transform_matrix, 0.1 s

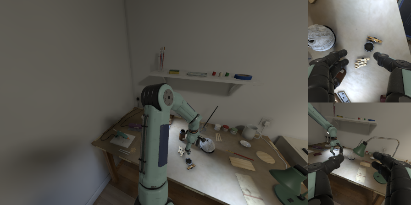R 471 -86 389, 46 88 -12, 89 -46 7, 81, tips 0 -56 177, 15 47 178, -15 47 178. L 467 472 138, 17 0 -99, -90 -40 -16, 73, tips 0 52 177, 15 -44 178, -15 -44 178. Camera 4 85 784, 33 83 -45, 93 -38 0
right matrix: -0.008 0.886 0.464 0.471 0.144 -0.458 0.877 -0.086 0.990 0.074 -0.124 0.389; gripper: 0.081; thumb: 0.000 -0.056 0.177; index: 0.015 0.047 0.178; middle: -0.015 0.047 0.178
left matrix: 0.396 -0.903 0.169 0.467 -0.916 -0.402 0.000 0.472 0.068 -0.155 -0.986 0.138; gripper: 0.073; thumb: 0.000 0.052 0.177; index: 0.015 -0.044 0.178; middle: -0.015 -0.044 0.178

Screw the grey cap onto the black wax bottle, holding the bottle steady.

right matrix: -0.008 0.886 0.464 0.472 0.144 -0.458 0.877 -0.086 0.990 0.074 -0.124 0.389; gripper: 0.072; thumb: 0.000 -0.050 0.177; index: 0.015 0.045 0.178; middle: -0.015 0.045 0.178
left matrix: 0.272 -0.961 0.048 0.450 -0.962 -0.272 -0.002 0.459 0.015 -0.045 -0.999 0.098; gripper: 0.069; thumb: 0.000 0.047 0.177
